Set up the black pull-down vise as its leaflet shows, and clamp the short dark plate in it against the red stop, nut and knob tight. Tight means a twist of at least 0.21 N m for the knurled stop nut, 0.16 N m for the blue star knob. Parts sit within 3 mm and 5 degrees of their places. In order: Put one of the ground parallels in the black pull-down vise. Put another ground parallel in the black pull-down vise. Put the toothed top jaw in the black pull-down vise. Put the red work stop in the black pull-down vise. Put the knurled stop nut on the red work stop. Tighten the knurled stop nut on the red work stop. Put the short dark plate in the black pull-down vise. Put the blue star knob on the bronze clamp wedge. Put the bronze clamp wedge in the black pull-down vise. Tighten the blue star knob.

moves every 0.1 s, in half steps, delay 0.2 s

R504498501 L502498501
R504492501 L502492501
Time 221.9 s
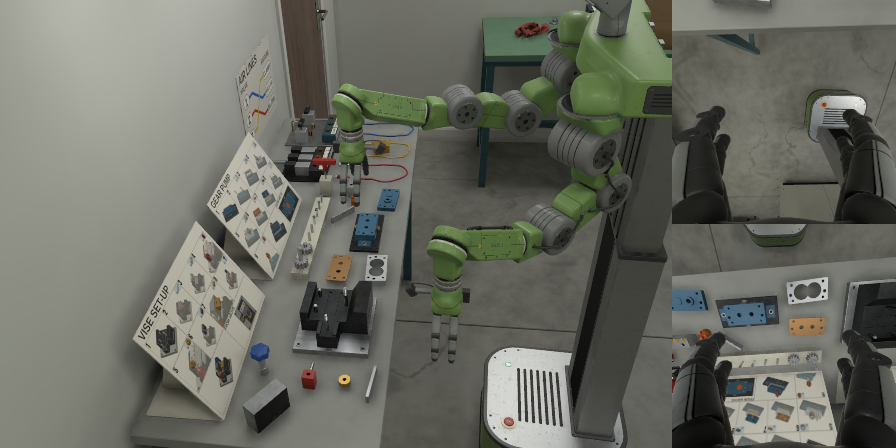C537 R494740611500600500481500402126t518426647i518574647m482574647r482426647e569692627 L545770497500600500519500598126t518574647i518426647m482426647r482574647e608729537

R504480501e498482499 L503480503e498482499
R503462503e498466501 L503462503e498466499
R503448503e498452501 L503450503e498454499
R505448504e498450499 L504446501e496450499
R506450502e498450499 L504448501e496452499
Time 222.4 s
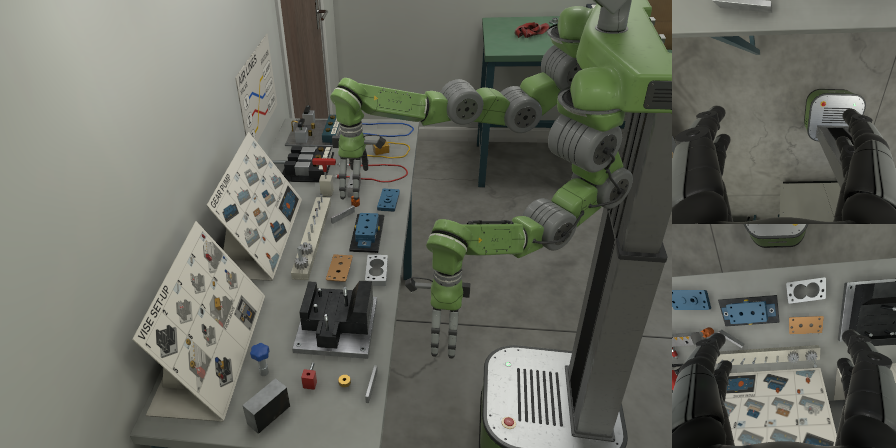C537 R494733611500600500481500402126t518426647i518574647m482574647r482426647e569686627 L544763497500600500519500598126t518574647i518426647m482426647r482574647e608723537

R504456501e498456499 L502454501e498456499
R502466501e498462499 L502466501e498464499
R504482501e500478500 L502482501e499478502
hold
L503498503
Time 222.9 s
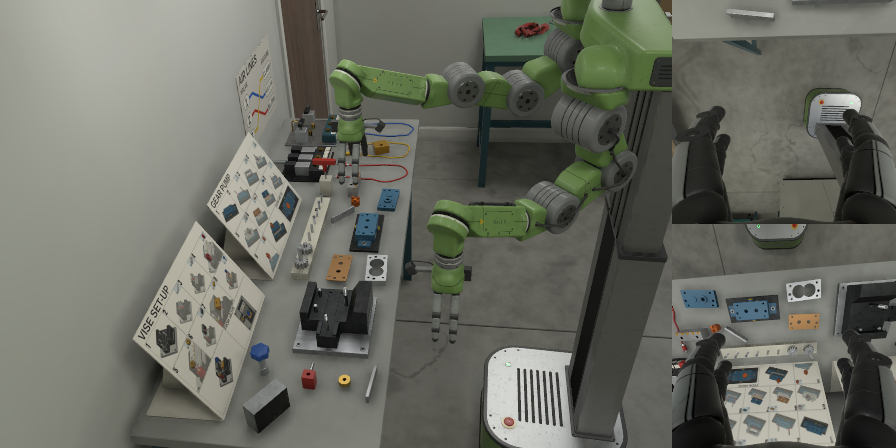C537 R494723611500600500481500402126t518426647i518574647m482574647r482426647e569676627 L545753497500600500519500598126t518574647i518426647m482426647r482574647e608712537

hold
hold
L498500501500506500500t500498500i500502500m500502500r500498500
L490504499500514500500t500492500i500508500m500508500r500492500
L476508495500528500500t500488500i500512500m500512500r500488500
L465514492499540502500t500489500i500511500m500511500r500489500
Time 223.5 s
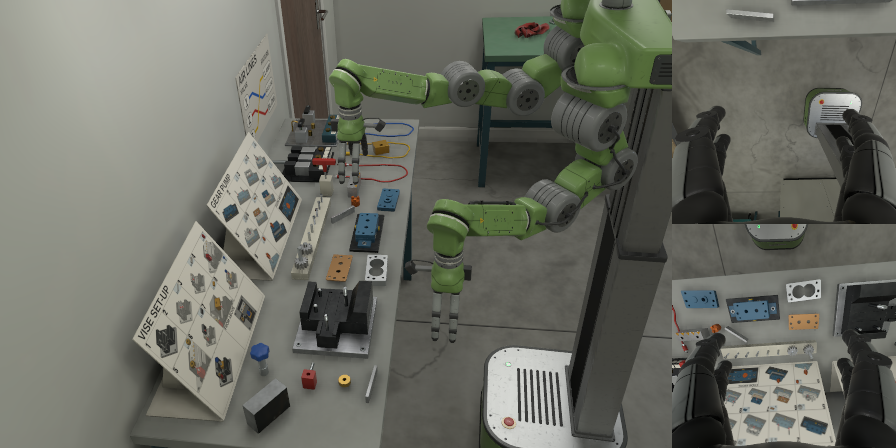C537 R495723611500600500481500402126t518426647i518574647m482574647r482426647e569676627 L544754497500600500520500598126t518573647i518427647m482427647r482573647e607712536

L449520489499556502500t500492500i500511500m500511500r500489500
L439524486499568502500t500494500i500511500m500511500r500489500
L429528485499578502500t500495500i500511500m500511500r500489500
L424530484499584502500t500495500i500511500m500511500r500489500
R503498503 L422530483499588502500t500493500i500511500m500511500r500489500
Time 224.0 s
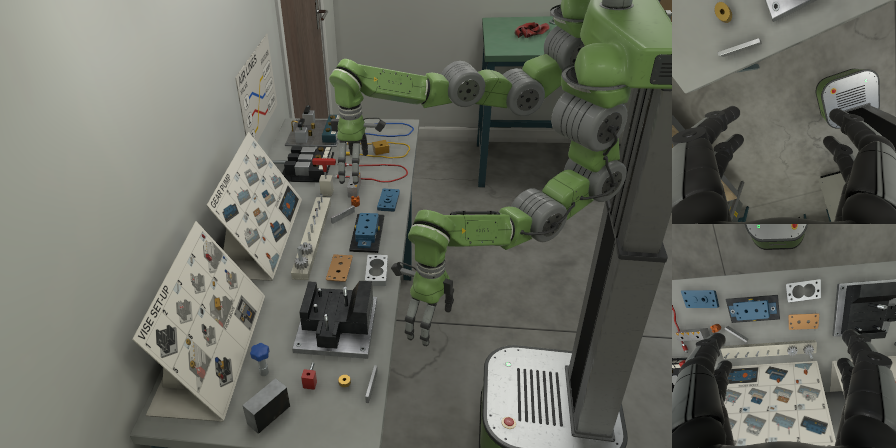C537 R495723611500600500481500402126t518426647i518574647m482574647r482426647e569676627 L532759494500600500563499578095t518557647i518446647m482446647r482554647e595717530

L422530483499588502500t500492500i500511500m500511500r500489500
L424534484499586504500t500491500i500511500m500511500r500488500
L427538485499584504500t500491500i500512500m500512500r500488500
L439548488499572504500t500491500i500512500m500512500r500488500
L450558492497556503500t500491500i500512500m500512500r500488500
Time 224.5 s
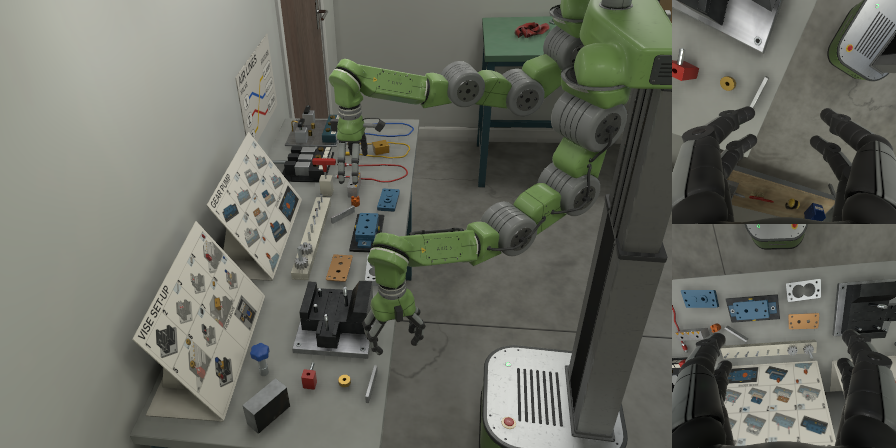C537 R494723611500600500481500402126t518426647i518574647m482574647r482426647e569676627 L511769489501600501599499512067t518545647i518463647m482463647r482537647e577718523

L470564495497536503500t500489500i500511500m500511500r500489500
L484560497499522504500t500488500i500506500m500506500r500494500
L496548499t500487500i500504500m500504500r500496500
L502532501t500496499i500508498m500508498r500493498
L506516502t500487495i500522492m500522492r500478492
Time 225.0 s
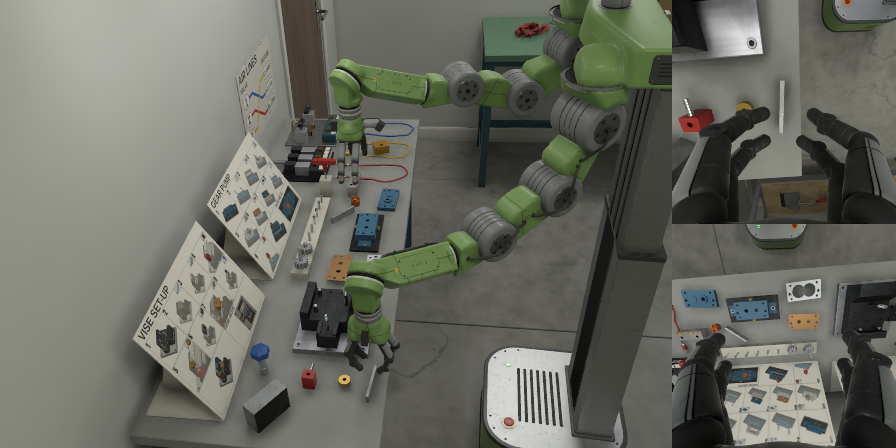C537 R494723611500600500481500402126t518426647i518574647m482574647r482426647e569676627 L501784486501600501597499474035t518529647i518477647m482477647r482522647e570718520

Lt500497499i500503499m500503499r500498499
Lt500489497i500509496m500509496r500490496
Lt500503503i500488504m500488504r500512504
Lt500503502
hold
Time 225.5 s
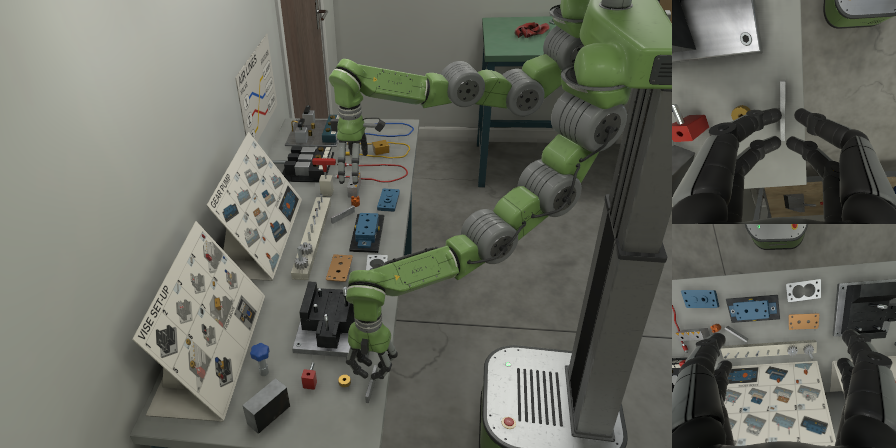C537 R494723611500600500481500402126t518426647i518574647m482574647r482426647e569676627 L501787486500600500597500474013t518518645i518489643m482489643r482511644e571719521

L503496503
L503494503
hold
hold
hold
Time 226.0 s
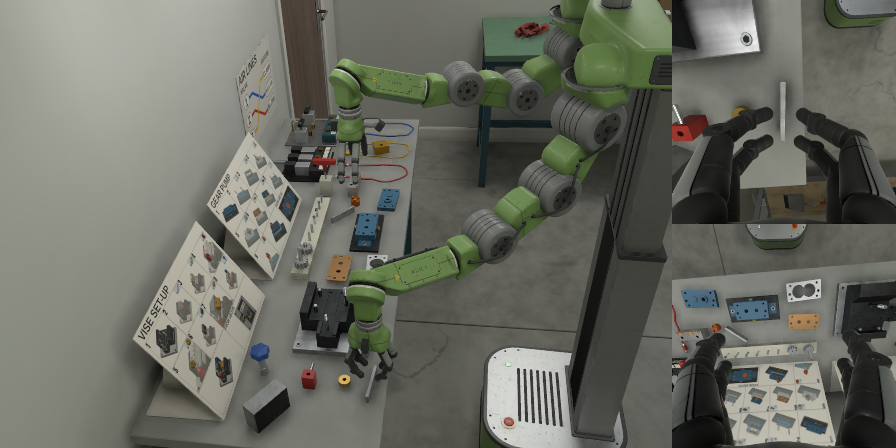C537 R494723611500600500481500402126t518426647i518574647m482574647r482426647e569676627 L501787486500600500597500474025t518521647i518480647m482480647r482520647e571719521

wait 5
R507498504
R509496505
hold
R506498502
hold
hold
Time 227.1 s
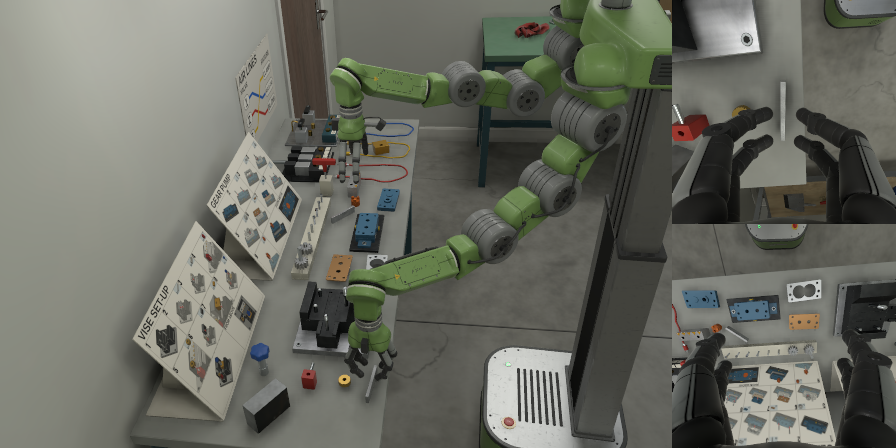C537 R495723611500600500481500402126t518426647i518574647m482574647r482426647e569676628 L501787486500600500597500474025t518521647i518480647m482480647r482521647e571719521

Rt500506500i500494500m500494500r500506500 L503506503
Rt500512500i500489500m500489500r500511500 L503518503
R506496502t500511500i500489500m500489500r500511500 L501532502498498499500
Rt500509499i500490499m500490499r500510499 L501542502
R503498503t500506500i500489500m500489500r500511500 L503542505
Rt500505500i500489500m500489500r500511500 L503532503
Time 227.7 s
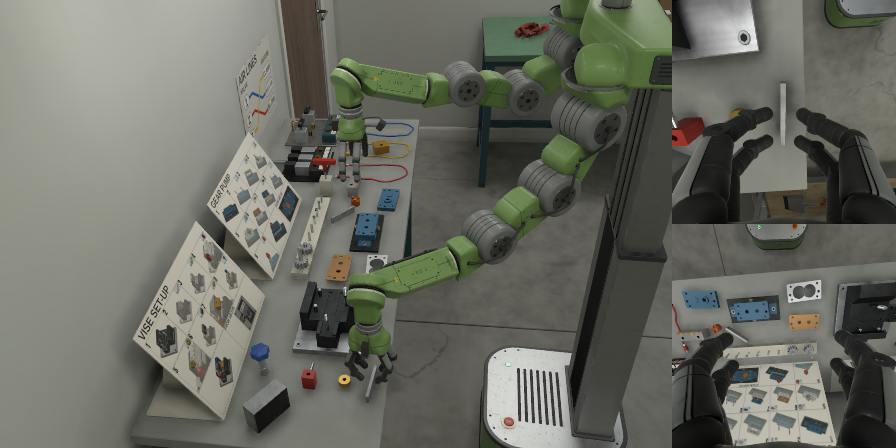C537 R495723611500600500481500402108t518438647i518562647m482562647r482438647e569676627 L501792486500600500597500475025t518521647i518480647m482480647r482521647e570720520

Rt500505500i500488500m500488500r500512500 L501518502
R506498502t500507500i500489500m500489500r500511500 L501506502
R506498502t500508500i500489500m500489500r500511500
Rt500508500i500488500m500488500r500512500
Rt500509500i500488500m500488500r500512500 L504496501
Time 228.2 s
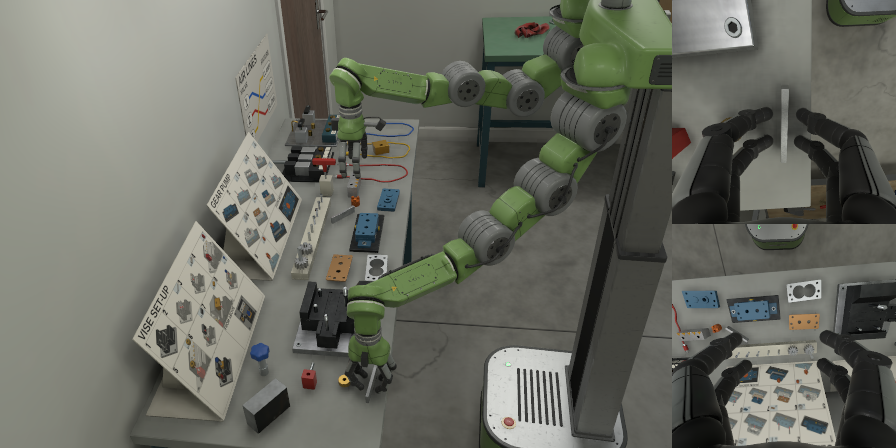C537 R495723611500600500481500402081t518448647i518545647m482545647r482455647e569676628 L501798487500600500597500475025t518521647i518480647m482480647r482521647e569720520

Rt500509500i500488500m500488500r500512500
Rt500509500i500488500m500488500r500512500
Rt500511500i500488500m500488500r500512500
Rt500512500i500494500m500494500r500506500
Rt500512500i500496500m500496500r500504500
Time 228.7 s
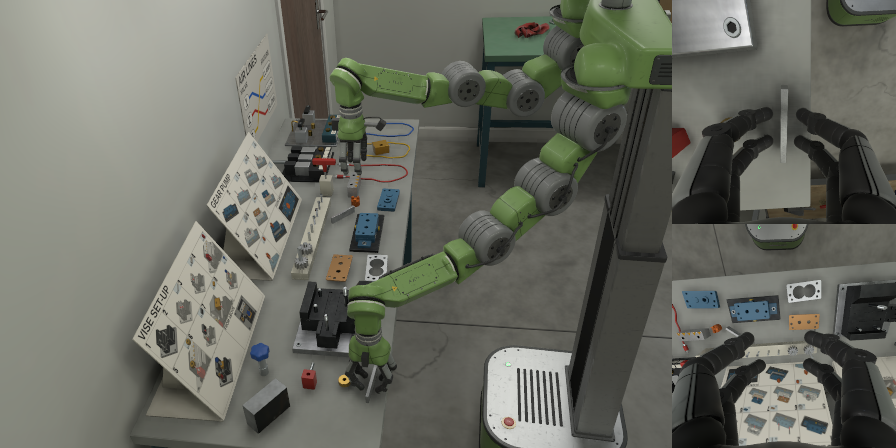C537 R495723611500600500481500402052t518461647i518529647m482529647r482471647e569676627 L501798487500600499597500475025t518521647i518480647m482480647r482521647e569720520

Rt500503499i500497499m500497499r500503499
Rt500509497i500484495m500484495r500516495
Rt500503500i500499500m500499500r500501500 Lt500498500i500502500m500502500r500498500
Rt500503501 Lt500495500i500505500m500505500r500495500
Rt500500501i500502501m500502501r500498501 Li500505500m500505500r500495500
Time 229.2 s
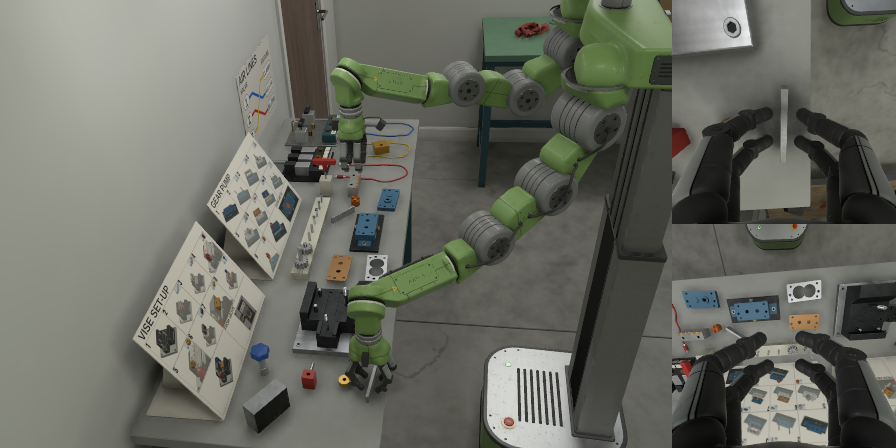C537 R495723611500600500481500402022t518477645i518515645m482515645r482485645e569676627 L501798487500600499597500475025t518521647i518480647m482480647r482521647e569720520

Rt500502501i500503501m500503501r500497501 Lt500495500i500505500m500505500r500495500
Lt500495500i500505500m500505500r500495500
Rt500501500 Lt500495500i500505500m500505500r500495500
Lt500495500i500505500m500505500r500495500
Ri500501500m500501500r500499500 Lt500495500i500505500m500505500r500495500
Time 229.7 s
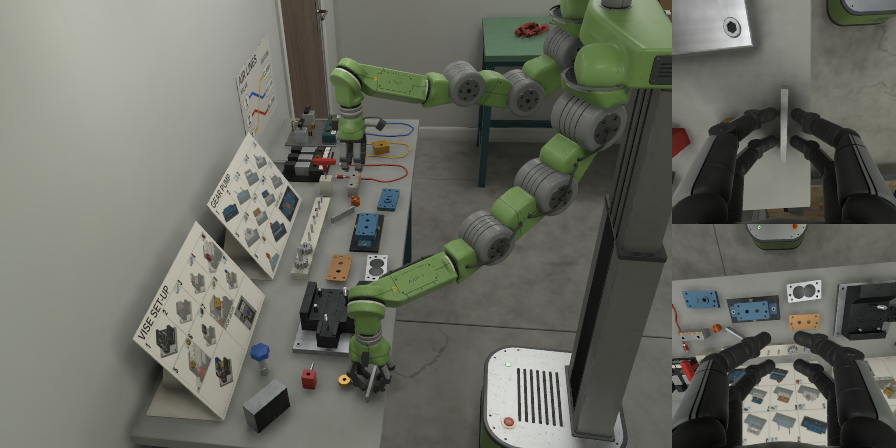C537 R495723611500600500481500402025t518479647i518519647m482519647r482481647e569676627 L501798487500600499597500475012t518514647i518486647m482486647r482514647e569720520

Lt500500499i500501500m500506500r500495500
Lt500497499i500505498m500505498r500495498
Lt500492496i500513494m500512494r500488494
Lt500486494i500519490m500519490r500481490
R505498504 Li500520490m500520490r500480490
R511500512 L504486501t500487494r500481490
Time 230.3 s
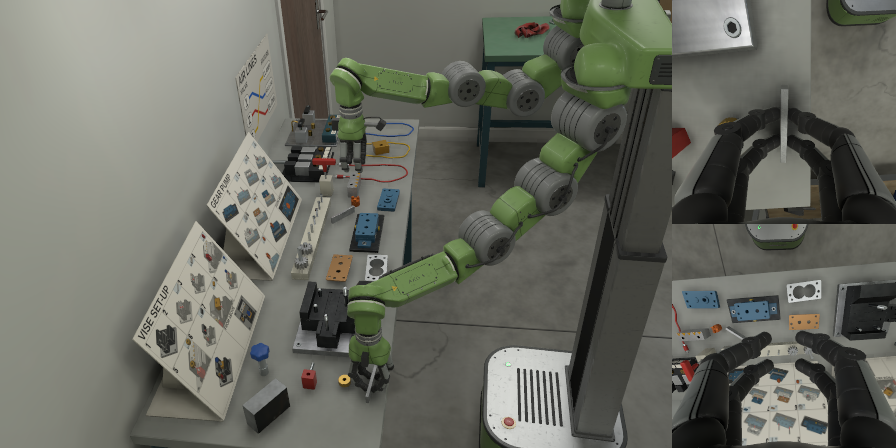C537 R495723611500600500481500402026t518479647i518521647m482521647r482479647e569676627 L501798487500600499597500475004t518510646i518490647m482490647r482510647e569720520

R518504522 L504472501
R528508538 L503446503
R535510550 L504422507m500519490
R539514558e514512515 L507410519e506498508
R541514558e531522528 L512408531500502500500e500498506
